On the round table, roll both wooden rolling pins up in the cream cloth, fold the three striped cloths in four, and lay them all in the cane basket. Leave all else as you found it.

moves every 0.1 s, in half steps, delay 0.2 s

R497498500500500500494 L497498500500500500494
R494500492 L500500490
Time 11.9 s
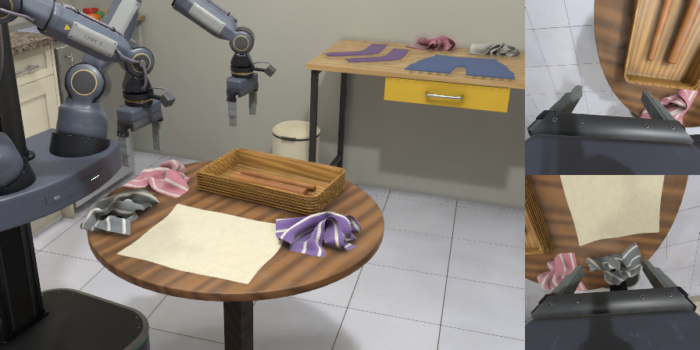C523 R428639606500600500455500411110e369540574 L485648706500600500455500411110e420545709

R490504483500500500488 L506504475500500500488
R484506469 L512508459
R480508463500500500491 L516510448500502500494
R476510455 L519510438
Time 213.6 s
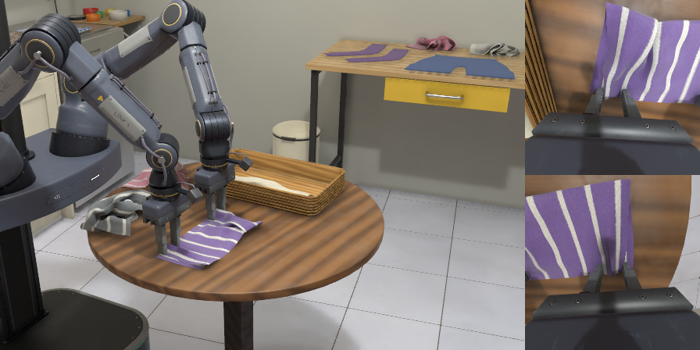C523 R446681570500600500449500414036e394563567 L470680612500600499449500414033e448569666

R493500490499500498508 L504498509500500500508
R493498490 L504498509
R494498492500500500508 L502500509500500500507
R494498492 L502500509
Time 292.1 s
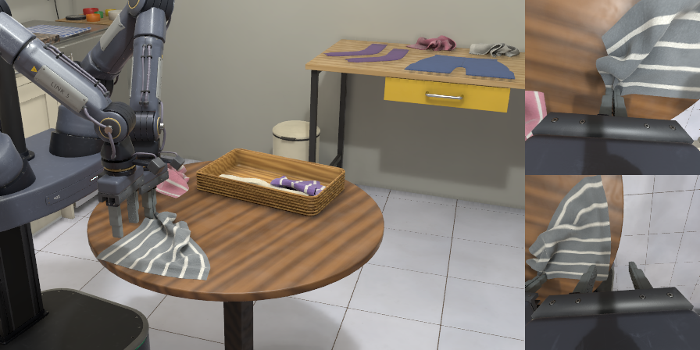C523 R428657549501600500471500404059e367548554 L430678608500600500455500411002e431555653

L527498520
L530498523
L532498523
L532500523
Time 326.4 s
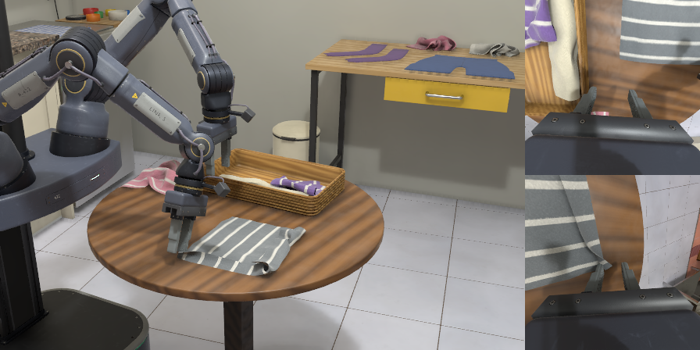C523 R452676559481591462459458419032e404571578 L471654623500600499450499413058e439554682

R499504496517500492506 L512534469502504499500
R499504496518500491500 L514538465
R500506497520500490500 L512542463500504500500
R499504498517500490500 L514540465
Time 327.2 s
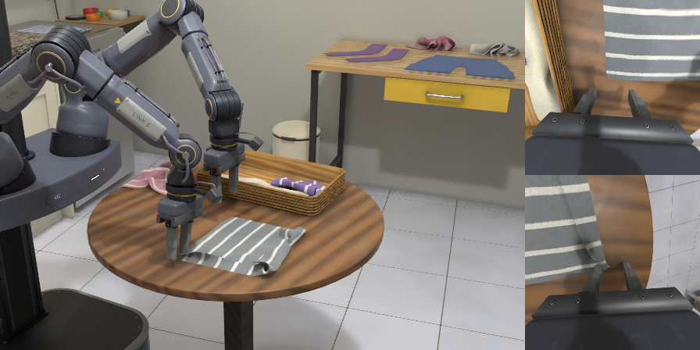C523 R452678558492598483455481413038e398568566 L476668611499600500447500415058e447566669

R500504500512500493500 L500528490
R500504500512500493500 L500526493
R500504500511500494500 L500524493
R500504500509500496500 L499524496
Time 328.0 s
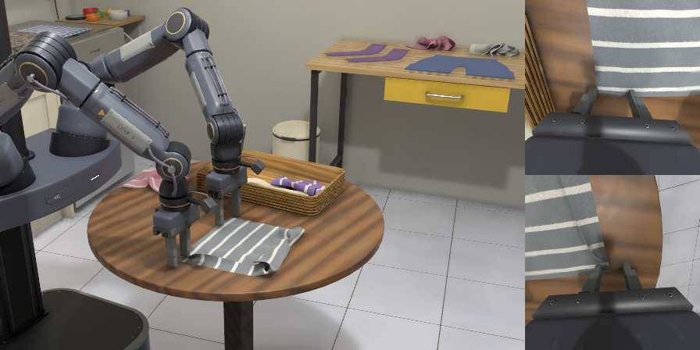C523 R453681557500600499455500411038e394570556 L478680606500600499446499416058e450574663

L498504501500500500500e503508500
Le503506500
hold
hold
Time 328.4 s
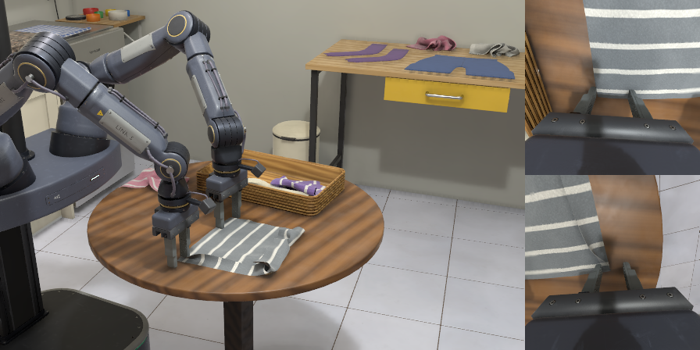C523 R453681557501600500455500411038e394570556 L478681605500600499446499416058e451576662

hold
R498498501
R498498501500500500497 L498502501
R500498503 L498496501
R500498503500500500494 L497490500
R501498504 L492488496
R500498503500500500496 L488494494
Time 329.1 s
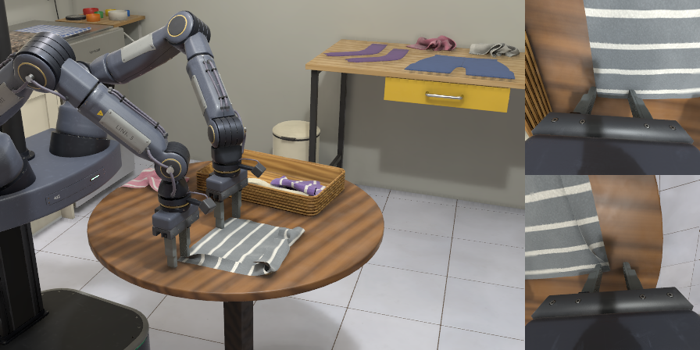C523 R453681557501600500455500411038e394570556 L478681605500600500446499416058e451576663

R501498502 L491504494
R501500502500500500496 L496512498
R501500504
R501498504500500500497 L498502501500500500495
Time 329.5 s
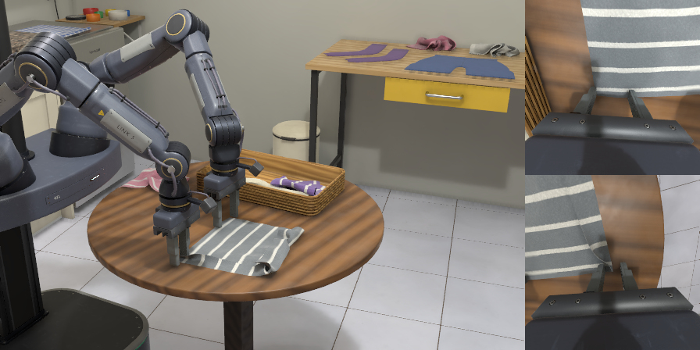C523 R454680557500600500455500411028e394570556 L477681604500600500446500416058e451575662

L497502500
R501498502500500500496 L496502498500500500490
R502498503 L495502496
R502498503500500500496 L494502495500500500490
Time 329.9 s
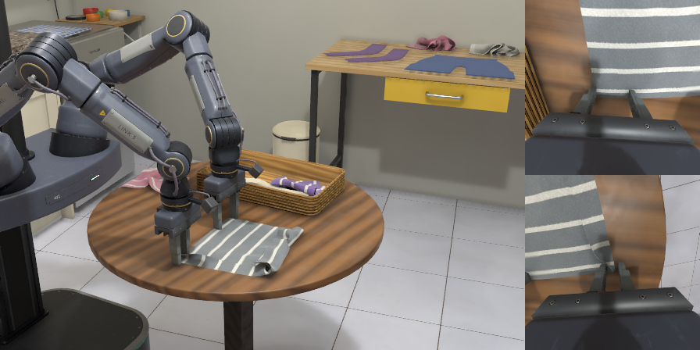C523 R454681558500600500455500411021e395570557 L477681604500600500446500416058e451576662

L495502496500500500494
R500500503500500500493 L495502496500500500490
R500500503500500500493 L495502496
R500498503500500500495 L495502496500500500496
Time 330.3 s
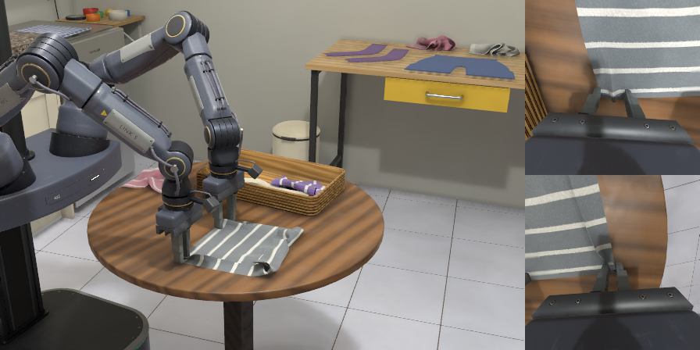C523 R455680558500600500455500411013e395570557 L476681603500600500446500416042e451576661

L494502495
L494502495500500500494
L494502495
L495502496500500500496
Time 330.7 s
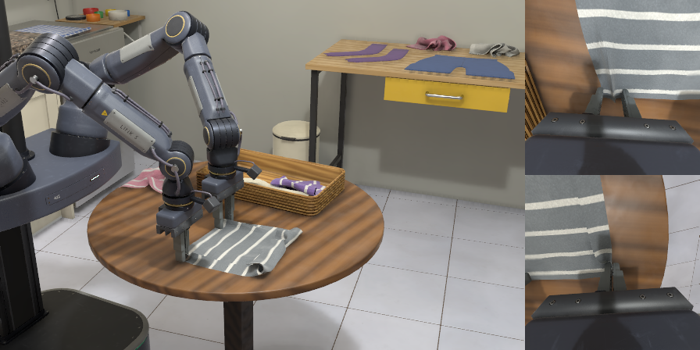C523 R455680559500600500455500411002e395570557 L475681602500600500446500416033e450576660

L495502496
L495502496500500500495
L494502495
L494502495500500500495
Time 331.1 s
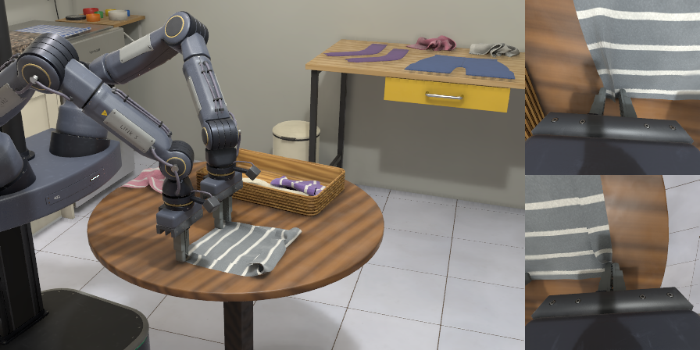C523 R455680559500600500455500411002e395570557 L475681601500600500446500416023e450576659

L492502496
L493502498
hold
hold
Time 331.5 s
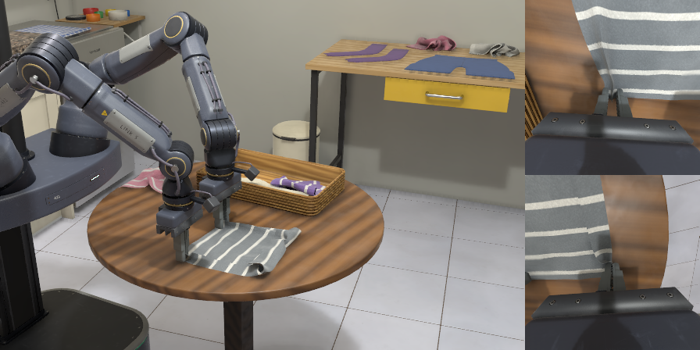C523 R455680559500600500455500411002e395570557 L474681600500600500446500416013e450576659

L497502500500500500493
L497502500500500500493
L497502500500500500495
hold
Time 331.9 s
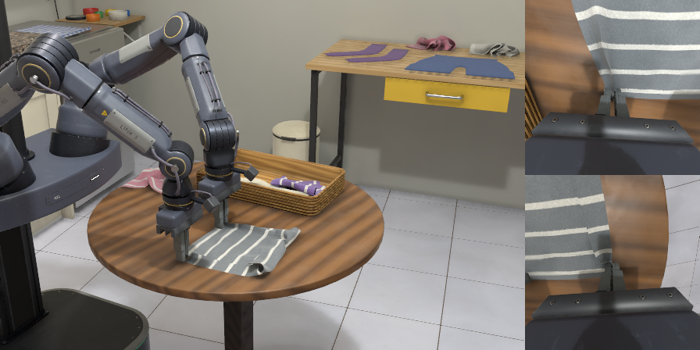C523 R455680559500600500455500411002e395570557 L474681600500600500446500416004e450576658

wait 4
R497494500 L498498501500498500500
R497490500 L498492501500496500500
R496486501 L500484503500494500500
R496482501 L500478503500492500500
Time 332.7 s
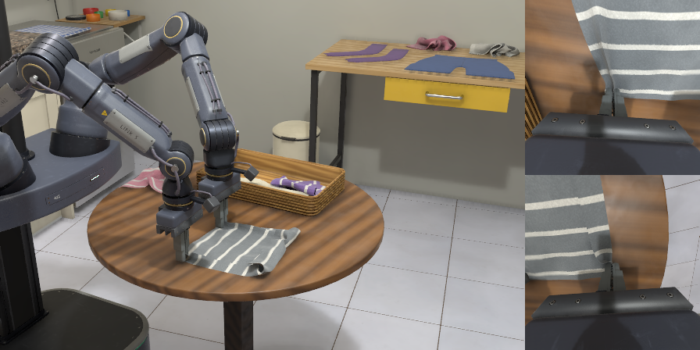C523 R455680559500600500455500411002e395570557 L474681600500600500447500415002e450576658

R494480502 L502476503500490500500
R494478502e490492493 L502474503500492500500
R494476502 L502472503500494500500
R494474502 L500470503500496500500
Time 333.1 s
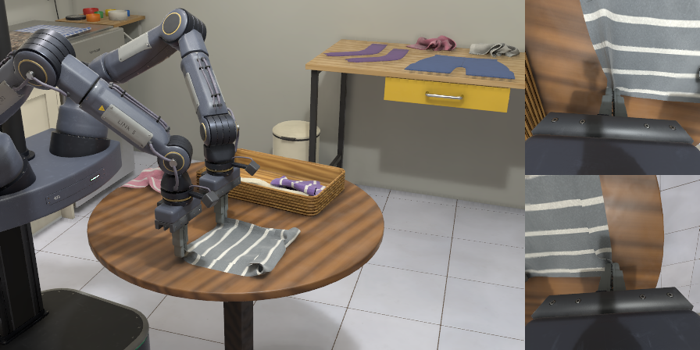C523 R454677559500600500455500411002e393568557 L474678600500600500451500413002e449574659

R492472503 L498466504500496500500
R492466506 L495464504
R492462506 L494460505
R490458507 L492458506
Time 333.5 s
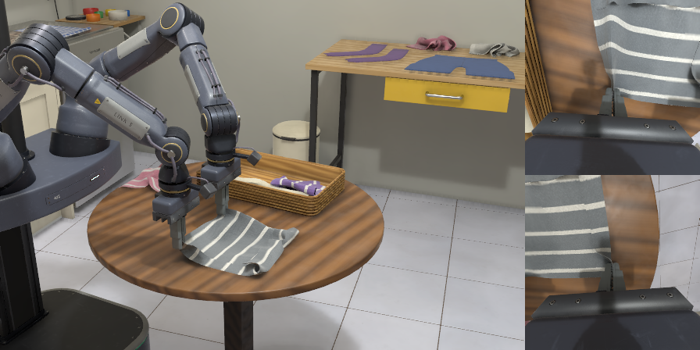C523 R453672559500600500455500411002e391565556 L475672601500600500454500411002e447570661

R488454507 L490454507
R486450508 L486450508
R487448510 L484448509
R487446510 L484448509
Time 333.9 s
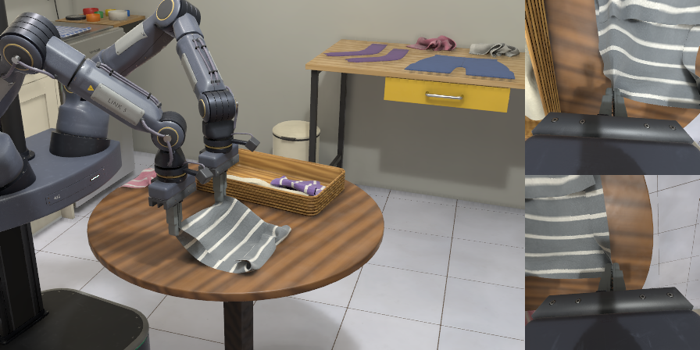C523 R451664560500600500455500411002e387560557 L473664602500600500455500411002e445565663

R484446509 L484448509e488478521
R484446509 L483448510
R484448509 L484448512
R484452509 L483450510
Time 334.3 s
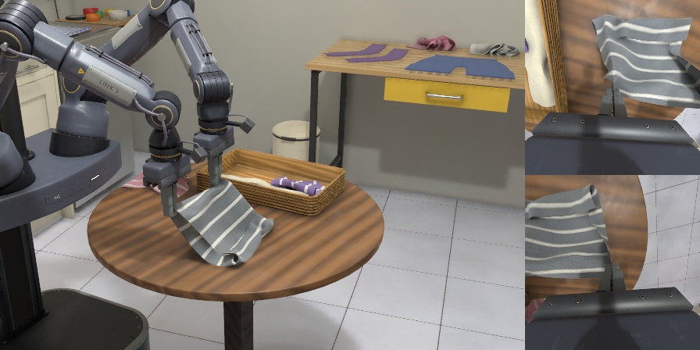C523 R449653562500600500455500411002e381554559 L470653603500600500455500411002e441559667

R482452509 L484452509
R483452510 L483452510
R481450512 L480452510
R480448513 L477448512
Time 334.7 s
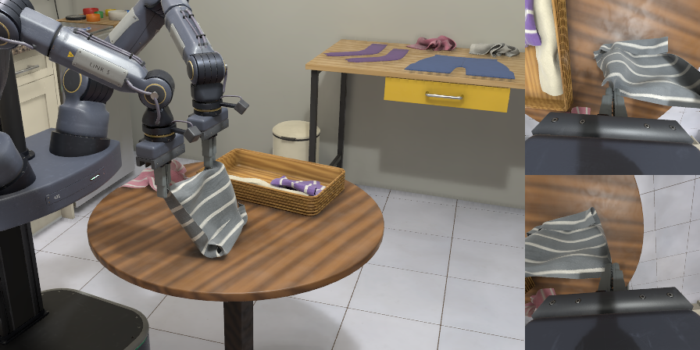C523 R446643564500600500454500411002e375549560 L467643605500600500455500411002e437554672

R477446512 L477446512
R475446514 L475446514
R475448514 L475448514
R475448514 L475448514
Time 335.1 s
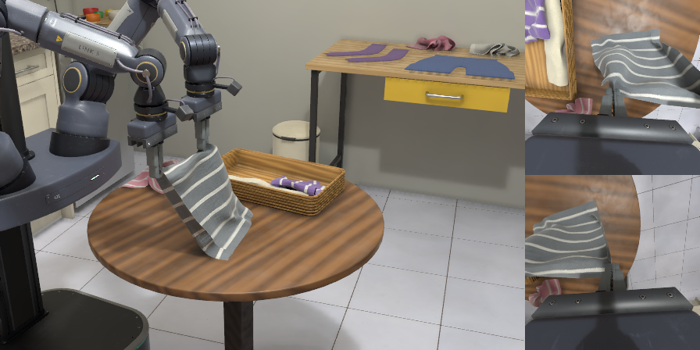C523 R442632566500600500454500411002e369544562 L463632608500600500455500411002e432549676

R475448514 L476448515
R475452514 L478452514
R477454512 L477454512
R478458511 L478458511
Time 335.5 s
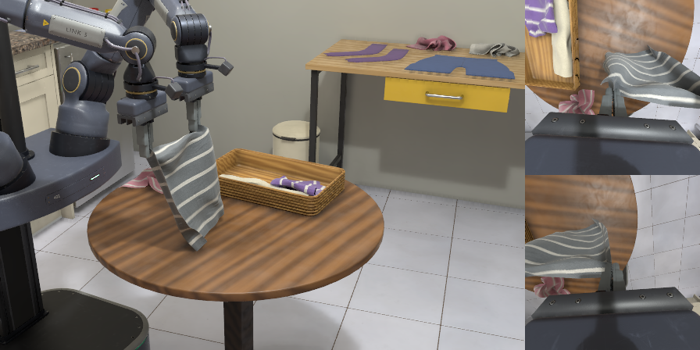C523 R437622569500600500455500411002e362541563 L459622610500600500455500411002e427545680

R482464509 L481462512
R484468509 L483466510
R486474508 L486474508
R489480508 L489480506
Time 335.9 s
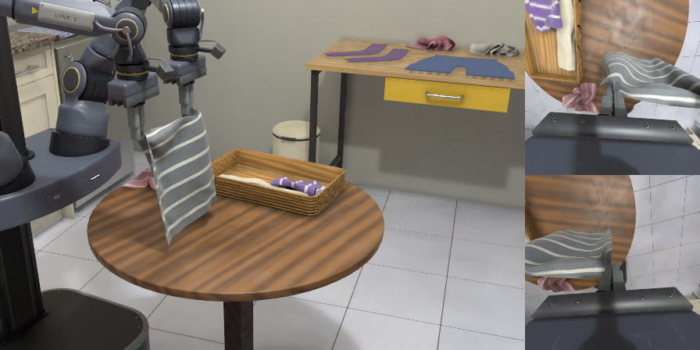C523 R433613571500600500455500411002e356538565 L455613613500600500455500411002e423542683

R494488505
hold
hold
L498498501
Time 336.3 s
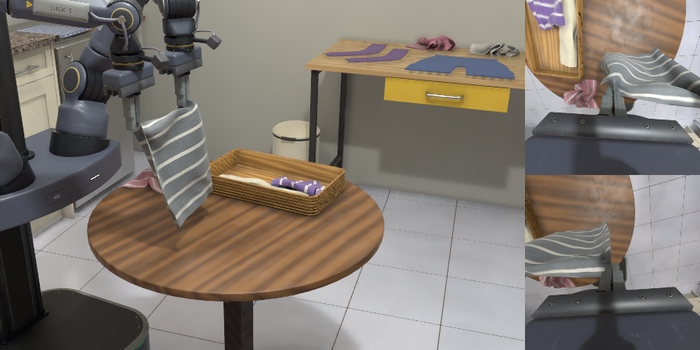C523 R431609572500600500455500411002e354537565 L453609614500600500455500411002e421540685

hold
hold
hold
hold
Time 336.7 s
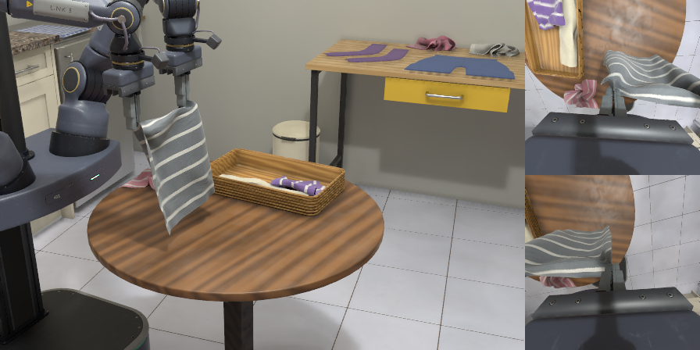C523 R431609572500600500455500411002e354537565 L453609614500600500455500411002e421540685

hold
hold
hold
hold
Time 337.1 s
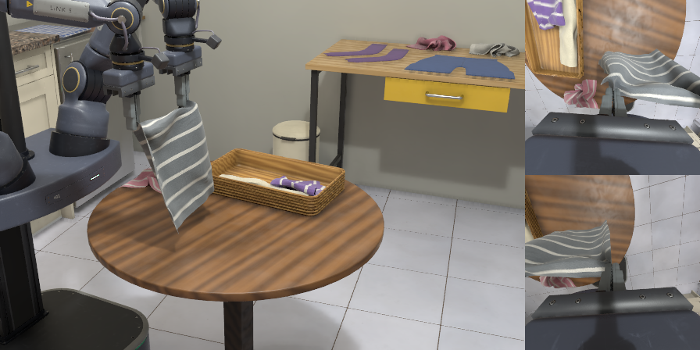C523 R431609572500600500455500411002e354537565 L453609614500600500455500411002e421540685

hold
hold
hold
hold
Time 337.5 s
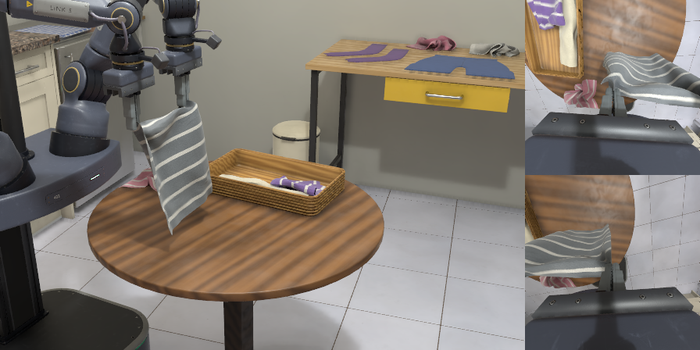C523 R431609572500600500455500411002e354537565 L453609614500600500455500411002e421540685

hold
R496498501 L497500502
R491500504 L491502504
R483502508 L483502508
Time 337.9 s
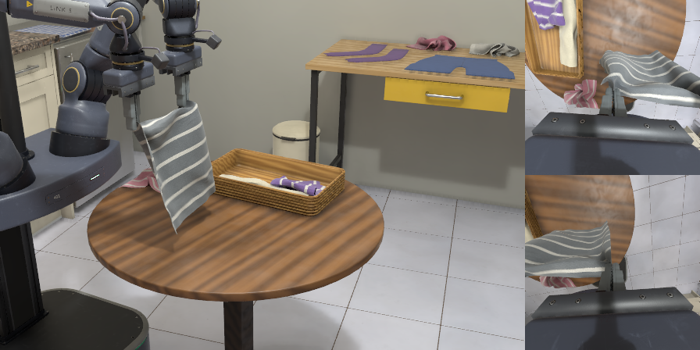C523 R431609572500600500455500411002e354537565 L453609614500600500455500411002e421540685

R475504514 L474504512
R469506516 L469504516
R468508517 L468506517
R468508517 L468508517
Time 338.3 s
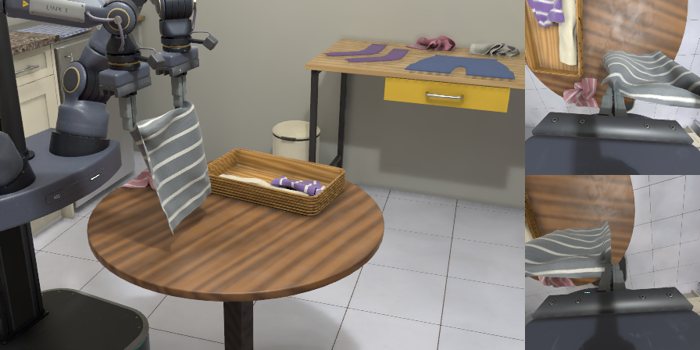C523 R428610573500600500455500411002e351536566 L450610615500600500455500411002e419539687

R469508516 L469510516
R471510514 L471510514
R477512512 L478512511
R484514509 L485514506
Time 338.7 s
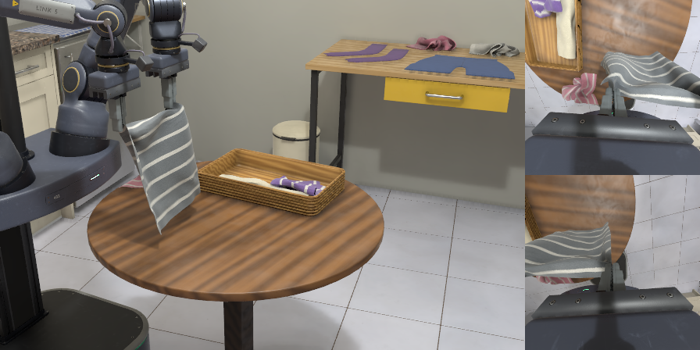C523 R422612577500600500455500411002e346535566 L444612618500600500455500411002e415538690

R495518504 L495516504
R502522499 L500520500
R506526495 L506526498e516510495
R508530494 L509532496
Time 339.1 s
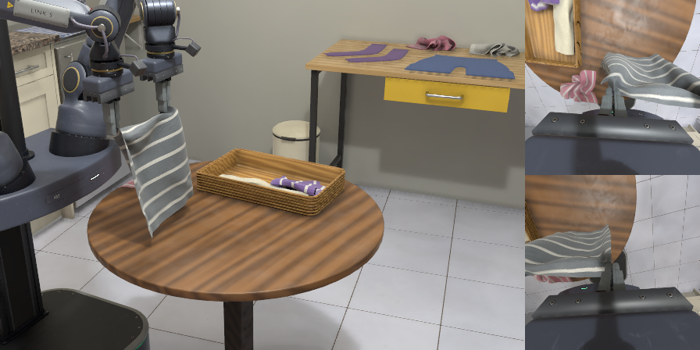C523 R419615578500600500455500411002e344535566 L440615620500600500455500411002e414537691

R511532494 L512532493
R512530493 L512530493
R515526494 L515526494
R518524491 L517524492
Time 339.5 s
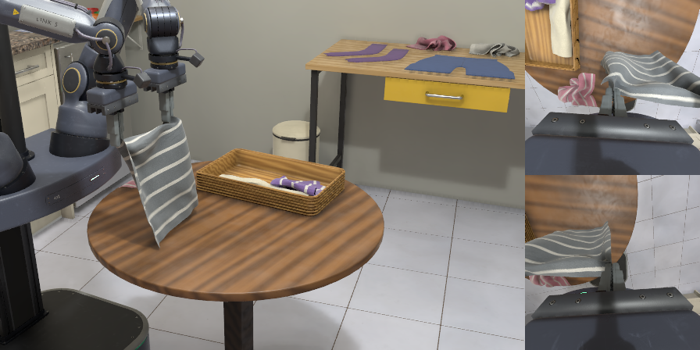C523 R421621577500600500455500411002e348536566 L442621619500600500455500411002e418539689

R520522490 L520522490
R522522489 L523522488
R525520486 L526520488
R529520486 L528520487
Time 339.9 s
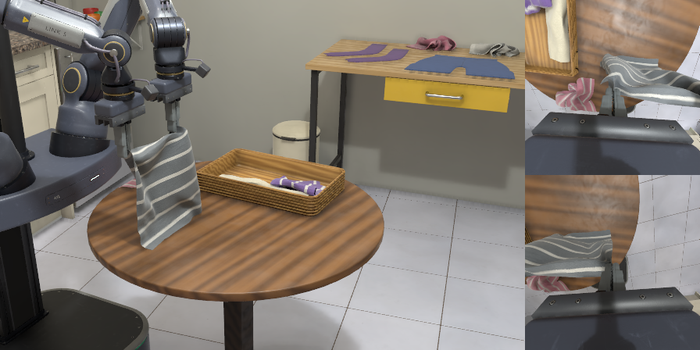C523 R425627575500600500455500411002e353538565 L446626617500600500455500411002e421541686

R529520486 L528520487
R529520486499500498500 L530520483
R528518484 L528520484
R529520486 L529520486
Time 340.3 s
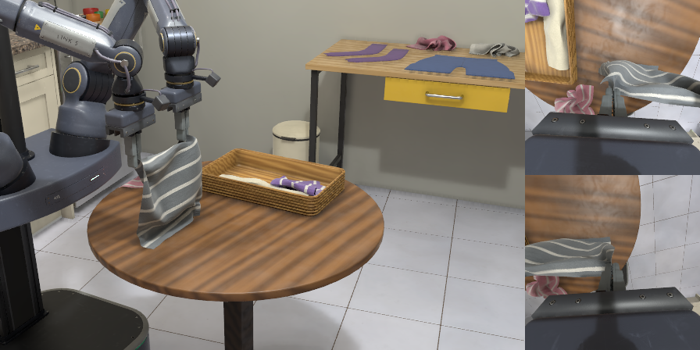C523 R431631572500600500455500411002e360540564 L452631614500600500455500411002e426544682

R529522486 L529520486
R529522486 L529520486
R530520483 L531520484
R532522483 L532522483
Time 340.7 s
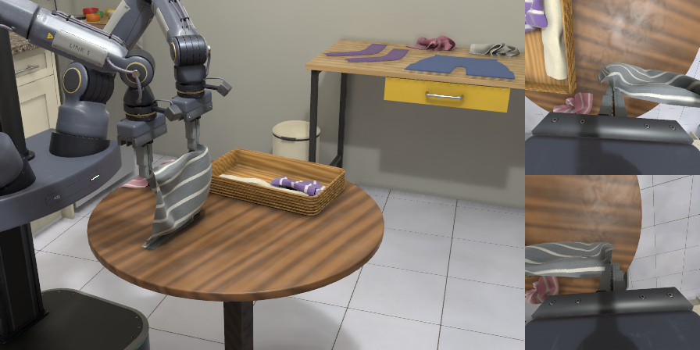C523 R437636569500600500455500411002e366543563 L459636611500600500455500411002e431548678

R534522482 L534524482
R532522483 L532522483
R531520484 L531520484
R531520484e532528486 L531520484
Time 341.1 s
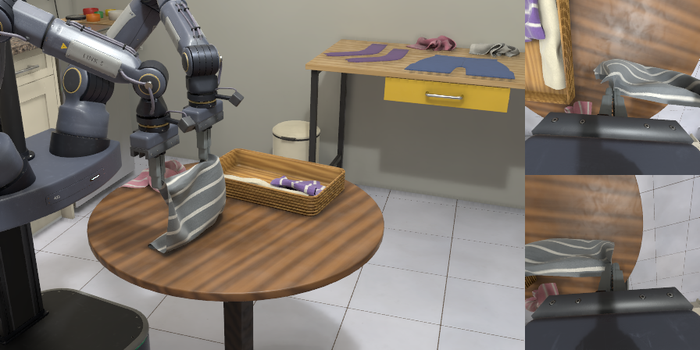C523 R444641565500600500455500411002e373547562 L466640607500600500455500411002e435552673

R531520484e532530486 L531520484
R531520484e531528492 L531520484
R529520486 L529520486
R529520486 L529520486
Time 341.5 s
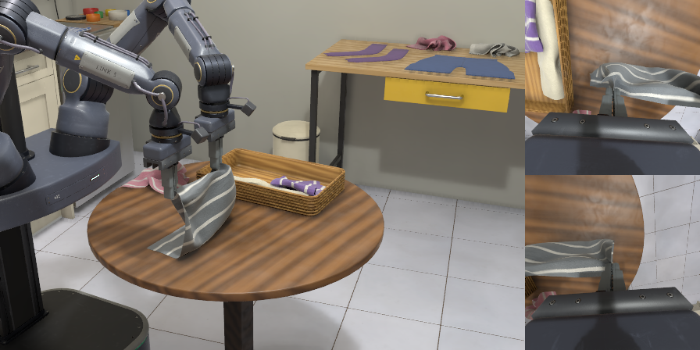C523 R451645562500600500454500411002e380553559 L472645603500600500455500411002e439557669

R529520486 L529520486
R529520486 L529520486
R529520486 L529520486
R529520486 L528520484
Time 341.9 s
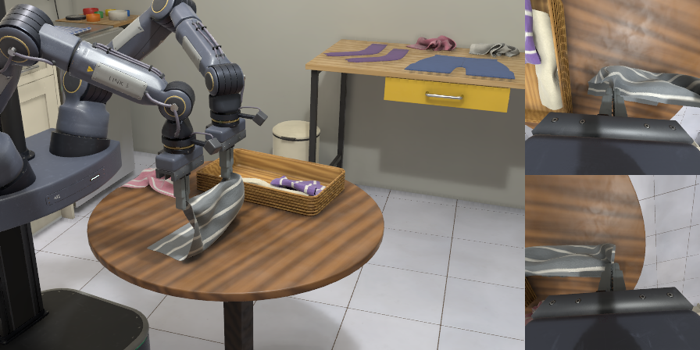C523 R457650559500600500454500411002e386558559 L479649600500600500455500411002e443562664

R526520485 L528520484
R525518486 L525518486
R523516488 L522516489
R520514490 L518514491
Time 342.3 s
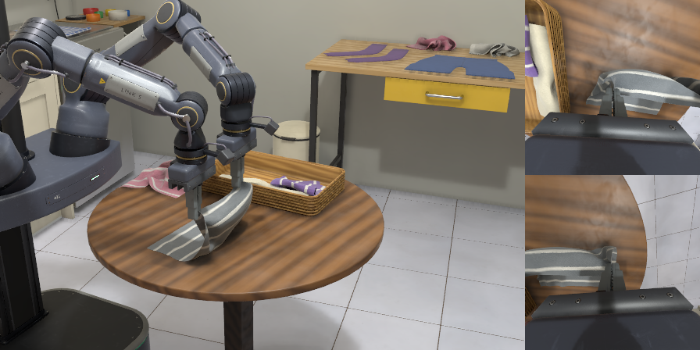C523 R463654556500600500455500411002e391564558 L485654597500600500455500411002e446569660

R514512492 L517510492
R511506494 L511508494
R506502498 L505502496
R500500500 L500500500
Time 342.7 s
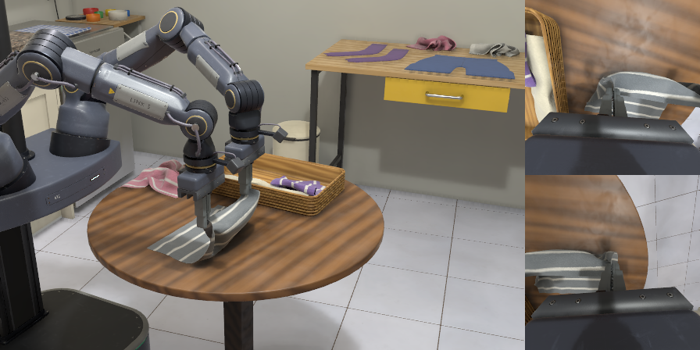C523 R468657553500600500454500411002e395569558 L490657595500600500455500411002e448573657

hold
hold
hold
hold
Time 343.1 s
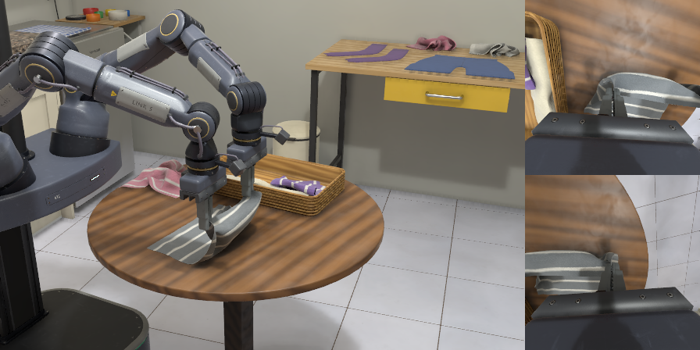C523 R469658553500600500455500411002e396570558 L490658594500600500455500411002e448574656

R493498508500502500500 L495498506500502500500e506504508
R485500516 L488500514
R478500524500504500500 L483500520500504500500
R473500528500504500500 L480500523500506500500
R470500530500506500500 L479500526500506500500
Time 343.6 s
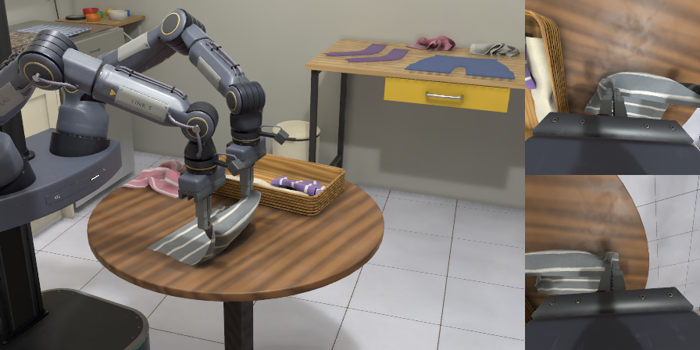C523 R468658554500600500454500411002e395569559 L490658595500600500454500411002e448574658

R468502531500506500500 L476502528500504500500
R467502532500506500500 L474502529500504500500
R467502532500506500500 L476502528500506500500
R467504530 L475504526500506500500
